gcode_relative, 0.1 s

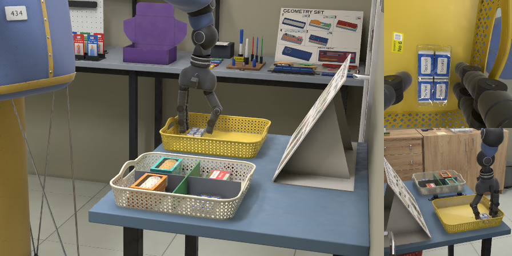R 606 229 40, -12 -6 -99, -90 -42 13, 54, tips 0 -58 177, 15 18 190, -15 17 190. Base. Camera 1756 -1226 532, -60 76 -26, 78 62 2

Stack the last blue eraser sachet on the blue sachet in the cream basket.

G91 G1 X-0.2 Y0.2 Z-3.4 A0.0 B-0.1 C0.2 S53.5
